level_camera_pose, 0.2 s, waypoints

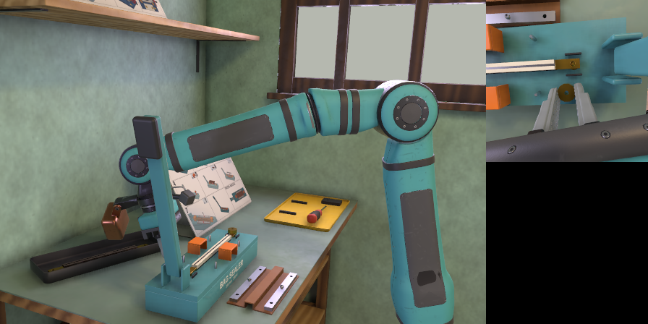R -139 421 929, 30 95 -6, -20 1 -98, 22. Camera 1305, 1 21 98, 100 -3 0
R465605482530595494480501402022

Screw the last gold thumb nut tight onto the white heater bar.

R470602478530595494480501402000
